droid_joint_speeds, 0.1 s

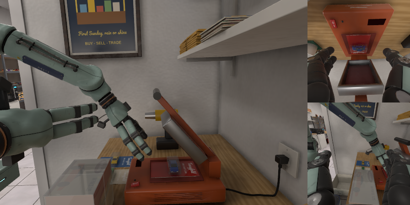R joints 10 26 1 105 32 101 -72, 538 -73 330, -7 100 -7, 100 7 -1, 152, tips 0 -92 177, 15 90 178, -15 90 178. L joints -60 54 -71 102 -113 -31 63, 730 137 173, 59 2 -81, -4 100 -1, 141, tips 0 82 177, 15 -80 178, -15 -81 178. Torso joints 541. Camera 772 -489 427, 0 98 -17, 100 -1 -4

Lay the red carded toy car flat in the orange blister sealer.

[0.00, 0.00, 0.00, 0.00, 0.00, 0.00, 0.00, 0.00, 0.000, 0.000, 0.000, 0.000, 0.000, 0.000, 0.000, 0.000, 0.000, -0.27, -0.11, -0.21, 0.18, -0.19, -0.11, 0.25, 0.08, 0.000, 0.000, 0.000, 0.000, 0.000, 0.000, 0.000, 0.000, 0.000, 0.002]
